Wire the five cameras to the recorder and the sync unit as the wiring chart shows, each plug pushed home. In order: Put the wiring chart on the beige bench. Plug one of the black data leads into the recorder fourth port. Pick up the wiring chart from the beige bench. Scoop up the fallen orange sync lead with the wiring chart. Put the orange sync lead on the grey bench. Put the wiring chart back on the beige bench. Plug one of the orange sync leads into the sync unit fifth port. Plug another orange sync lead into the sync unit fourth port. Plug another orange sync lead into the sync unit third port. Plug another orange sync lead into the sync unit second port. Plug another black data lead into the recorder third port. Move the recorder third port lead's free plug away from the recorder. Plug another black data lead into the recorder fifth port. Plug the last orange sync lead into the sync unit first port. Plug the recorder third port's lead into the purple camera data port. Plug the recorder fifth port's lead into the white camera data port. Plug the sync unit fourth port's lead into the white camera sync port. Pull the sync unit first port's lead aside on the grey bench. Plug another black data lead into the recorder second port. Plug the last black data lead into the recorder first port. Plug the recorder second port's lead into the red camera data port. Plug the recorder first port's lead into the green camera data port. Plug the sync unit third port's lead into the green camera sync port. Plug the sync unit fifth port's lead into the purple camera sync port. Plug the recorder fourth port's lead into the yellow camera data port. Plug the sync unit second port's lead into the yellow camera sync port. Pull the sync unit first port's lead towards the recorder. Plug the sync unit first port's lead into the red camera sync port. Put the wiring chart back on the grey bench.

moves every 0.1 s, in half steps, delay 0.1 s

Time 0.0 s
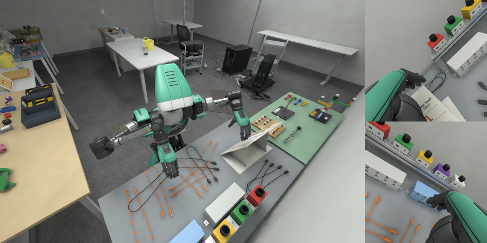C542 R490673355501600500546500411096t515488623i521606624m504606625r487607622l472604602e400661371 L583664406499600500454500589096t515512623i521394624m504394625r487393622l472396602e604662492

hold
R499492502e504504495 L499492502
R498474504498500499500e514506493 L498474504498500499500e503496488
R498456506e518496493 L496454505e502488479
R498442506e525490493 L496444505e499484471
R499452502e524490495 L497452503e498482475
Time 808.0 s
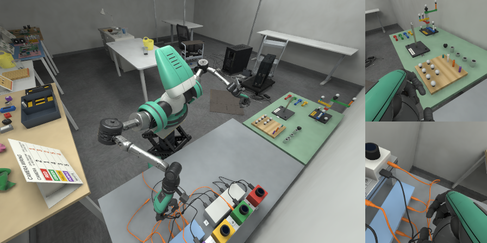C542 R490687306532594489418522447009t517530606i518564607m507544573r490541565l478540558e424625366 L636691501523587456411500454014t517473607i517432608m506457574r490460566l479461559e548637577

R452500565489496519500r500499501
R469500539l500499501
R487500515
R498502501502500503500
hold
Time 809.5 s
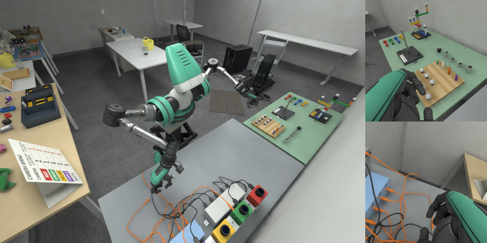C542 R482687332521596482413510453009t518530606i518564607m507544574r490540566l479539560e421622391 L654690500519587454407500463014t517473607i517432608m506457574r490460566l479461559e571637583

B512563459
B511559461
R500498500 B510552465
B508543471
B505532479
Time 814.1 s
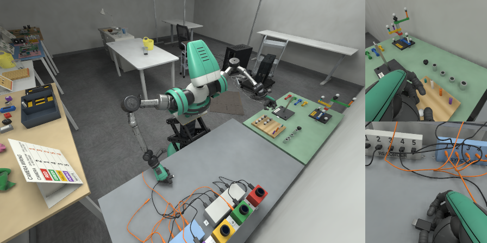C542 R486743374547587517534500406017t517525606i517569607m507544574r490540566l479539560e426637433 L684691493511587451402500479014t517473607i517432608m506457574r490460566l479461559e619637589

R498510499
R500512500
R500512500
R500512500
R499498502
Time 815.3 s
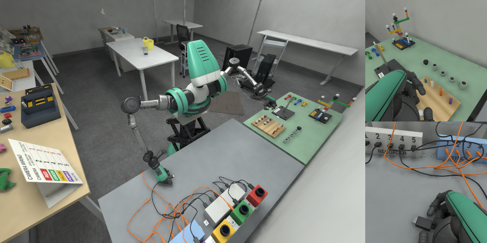C542 R486745374547587516534500406017t517524606i517569608m507544574r490540566l479539560e426639432 L684691493511587451402500479014t517473607i517432608m506457574r490460566l479461559e619637589

Ri501495500
Rt500503500i501495500
R500502500i500495500
Rt499502500i500495500
R500504500t499503500i500495500
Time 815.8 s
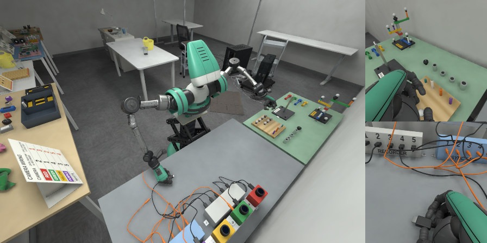C542 R486745374547587516534500406008t518529606i518561608m507544574r490540566l479539560e426639432 L684691493511587451402500479014t517473607i517432608m506457574r490460566l479461559e619637589

Rt500499500i500499500
Rt500502499i501498499m500500499r500500499l500500499
R498502499t500505498i501495497m500500497r500500497l500500497
R500502500t500506498i501494497l501500497
R500502500m500500497r500500497
Rt500506497i501492497m500500497r500500497l501501497
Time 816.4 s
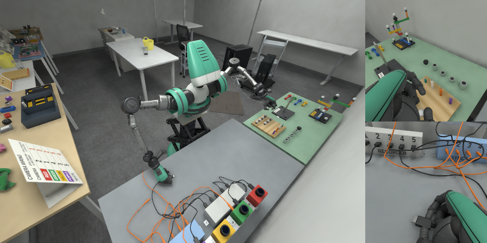C542 R486745374547587516534499406006t518531606i518560608m507544572r490540564l479539557e426639432 L684691493511587451402500479014t517473607i517432608m506457574r490460566l479461559e619637589

Rm500500497
Rm500500497r500500497
Rm500500497r500501497l500500498
hold
Rm500500497r500501497l500500498
hold
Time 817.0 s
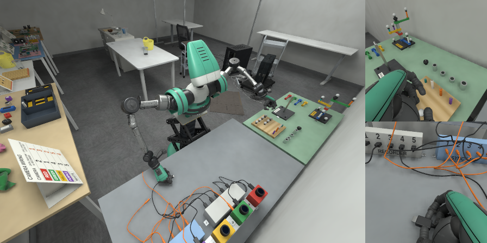C542 R486745374547587516534499406005t518531606i518560608m507544566r490541559l479540553e426639432 L684691493511587451402500479014t517473607i517432608m506457574r490460566l479461559e619637589

R500500500t500506497m500500497r500501498l500501499
R500498500t500509496i502490495m500501498l500501499
R500496500r500501499
R500490500t500505497i502492496r500501499l500501499
R500482500t500503498i501494497
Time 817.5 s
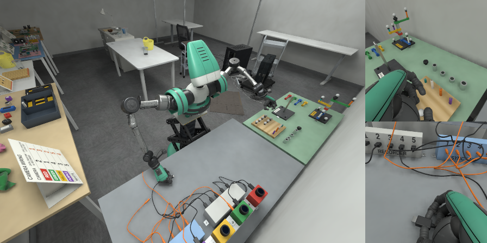C542 R486745374547587516534500406006t518532607i518560608m507545563r490542557l478541551e426639432 L684691493511587451402500479014t517473607i517432608m506457574r490460566l479461559e619637589

R513478500500506500500r499501499
R532474501500516500500
R547470501500524500500
R553464500500526500500t499503498
R552460497500530500500t499504497i501493496e471560545
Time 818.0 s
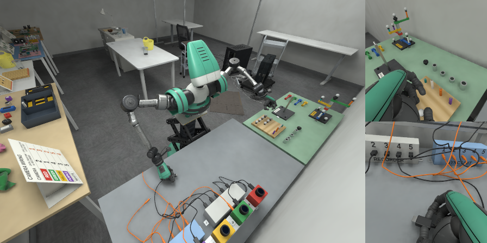C542 R492738373548587511523500403006t518532607i518560608m507545563r490543556l478542551e423639437 L684691493511587451402500479014t517473607i517432608m506457574r490460566l479461559e619637589

R550454490500534500500t500505497i502492496e480554530
R544448481500538500500t500506496i502491495e490544513
R539444475500538500500t500508496i502490495e498536496
R533446473500538500500i502489494
R531442469500538500500t500509496
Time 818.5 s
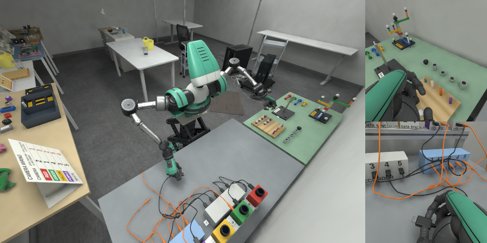C542 R503726369550587496492500400006t518532606i518560608m507545563r490543556l478542551e419652444 L684691493511587451402500479014t517473607i517432608m506457574r490460566l479461559e619637589

R529442465500538500500
R529442459500538500500
R527442455500538500500
R523444453500540500500
R522446454500540500500
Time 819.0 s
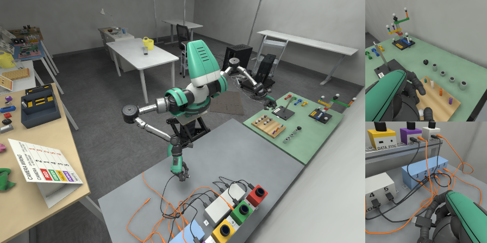C542 R510712359546586480460500408005t518532607i519560608m507545563r490543556l478542551e423656433 L684691493511587451402500479014t517473607i517432608m506457574r490460566l479461559e619637589

R522450451499538502500
R524452448499538502500
R526454442499538502500
R529456435500538500500t501507496i501490495
R536462422500536500500i500491495
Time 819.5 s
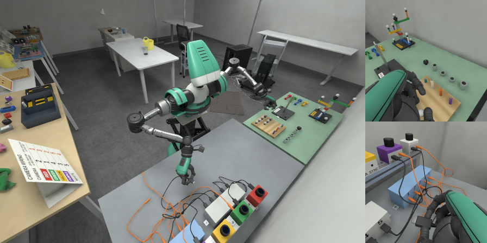C542 R516699345537586466432500427005t518532607i519560608m507545563r490543556l478542551e435658416 L684691493511587451402500479014t517473607i517432608m506457574r490460566l479461559e619637589

R545472411500532500500t501505497i500492496e597492428
R551486403499526502500t501506497i501491495
R552498404499520502500t501507496i502490495
R551514413499514502500t500509495i502489494
R545518424497510500500
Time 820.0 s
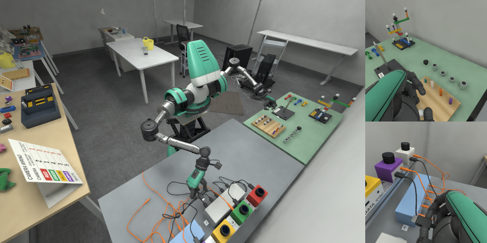C542 R527695323528587459417501445006t519532607i518560608m507545563r490543556l478542551e458658399 L684691493511587451402500479014t517473607i517432608m506457574r490460566l479461559e619637589

R537518438
R527514455
R514508475
hold
Rt500505497i502492496
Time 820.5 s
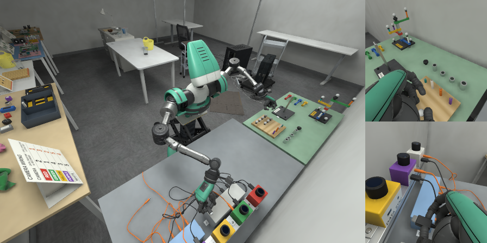C542 R534699311527587458415500447006t519532607i518560608m507545563r490543556l478542551e474659394 L684691493511587451402500479014t517473607i517432608m506457574r490460566l479461559e619637589

Rt499503498i501494497
hold
hold
R511496486500498500500t500504498
R523492473500496500500t500505497i501492495
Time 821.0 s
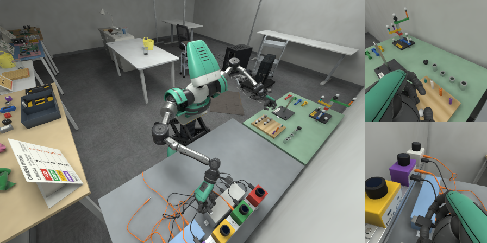C542 R534699311527586457415500447006t518532607i518560608m507545563r490543556l478542551e473659394 L684691493511587451402500479014t517473607i517432608m506457574r490460566l479461559e619637589

R531490466500494500500i502491495
R527492471500494500500t500507496i502490494
R521494476t500509496i502489494
R513496482t500508496
R507498490t500505497i502491496
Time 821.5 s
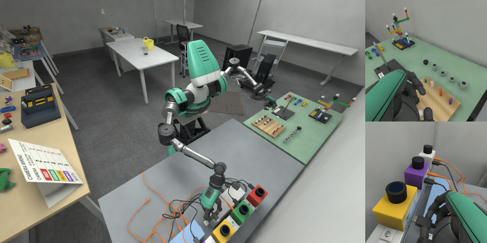C542 R541697303528587459417500444006t518532607i518560608m507545563r490543556l478542551e482659393 L684691493511587451402500479014t517473607i517432608m506457574r490460566l479461559e619637589

hold
hold
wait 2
R500498500
R500496500
R501496498
